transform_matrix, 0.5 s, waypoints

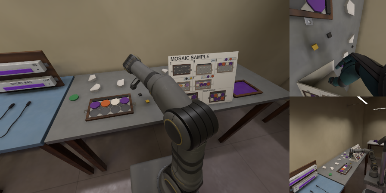R 468 -17 970, -27 -71 -65, 92 1 -39, 18, tips 13 18 105, 13 61 106, 5 37 63. Base. Head -12 44. Camera 20 142 1345, 70 -15 -69, -21 -98 0
matrix: -0.279 0.923 -0.266 0.468 0.703 0.008 -0.711 -0.017 -0.654 -0.385 -0.651 0.970; gripper: 0.018; thumb: 0.013 0.018 0.105; index: 0.013 0.061 0.106; middle: 0.005 0.037 0.063
base: 0.000 0.000 0.000
head: -0.211 0.766

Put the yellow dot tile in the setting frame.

matrix: -0.239 0.970 -0.055 0.464 0.948 0.220 -0.230 0.018 -0.211 -0.107 -0.972 0.915; index: 0.013 0.061 0.105
